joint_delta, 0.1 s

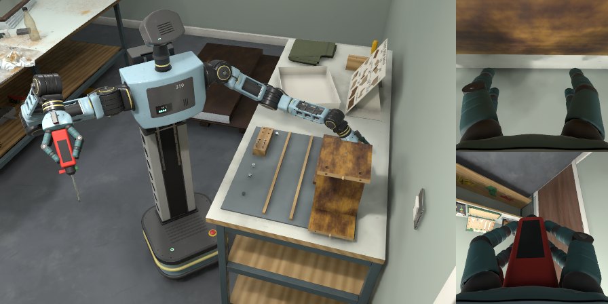R joints 107 86 -58 107 85 -94 -66, 462 -440 510, 74 -7 -67, 9 100 0, 35, tips 18 -27 129, 19 24 130, -19 25 130, -19 -25 130. L joints 21 50 6 60 27 -55 -66, 529 703 91, 47 47 -74, -71 70 0, 112, tips 19 66 132, 19 -66 131, -19 -66 131, -19 66 131. Torso joints 719. Base. Camera 1469 -397 1277, -68 32 -65, 45 89 -3

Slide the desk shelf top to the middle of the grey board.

R501500501500501498500485t500530488i504455470m505456474r504545470 L596472455353491576447500t500500500i500500500m500500500 B500500500
